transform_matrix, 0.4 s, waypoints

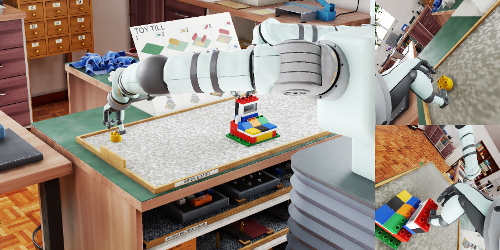R 498 -5 124, -1 6 -100, -4 100 6, 13, tips 14 21 92, 14 56 92, 6 37 62. L 670 324 33, -1 0 -100, -100 -4 1, 29, tips 13 -11 91, 13 -68 91, 6 -36 62. Camera -785 1135 723, 75 -55 -37, -59 -81 1
right matrix: -0.999 -0.040 -0.006 0.498 -0.040 0.997 0.063 -0.005 0.004 0.063 -0.998 0.124; gripper: 0.013; thumb: 0.014 0.021 0.092; index: 0.014 0.056 0.092; middle: 0.006 0.037 0.062
left matrix: 0.036 -0.999 -0.005 0.670 -0.999 -0.036 -0.001 0.324 0.001 0.005 -1.000 0.033; gripper: 0.029; thumb: 0.013 -0.011 0.091; index: 0.013 -0.068 0.091; middle: 0.006 -0.036 0.062

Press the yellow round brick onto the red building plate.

right matrix: -0.999 -0.040 -0.006 0.497 -0.040 0.997 0.066 -0.004 0.003 0.067 -0.998 0.129; gripper: 0.021; thumb: 0.013 0.014 0.090; index: 0.013 0.064 0.092; middle: 0.006 0.037 0.063
left matrix: 0.026 -1.000 0.005 0.667 -1.000 -0.026 -0.002 0.323 0.002 -0.005 -1.000 0.027; gripper: 0.023; thumb: 0.013 -0.016 0.091; index: 0.013 -0.063 0.091; middle: 0.006 -0.036 0.061
